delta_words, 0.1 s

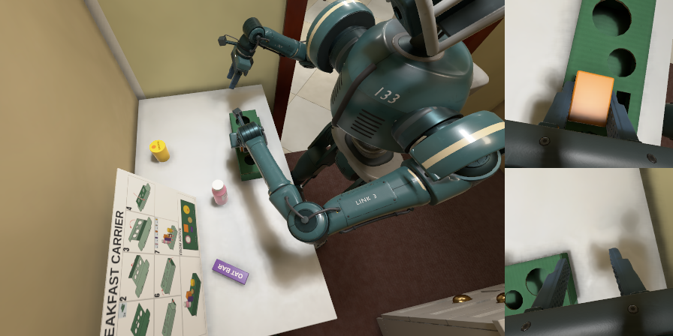R -77 630 770, -42 91 -8, -18 0 98, 50. L -21 711 531, -10 85 52, 98 -1 19, 37. Base. Camera 791, 1 86 50, 100 -1 0

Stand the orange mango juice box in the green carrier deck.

R left 4 up 4 near 1 ccw 1 L away 1 close 9 B500500500
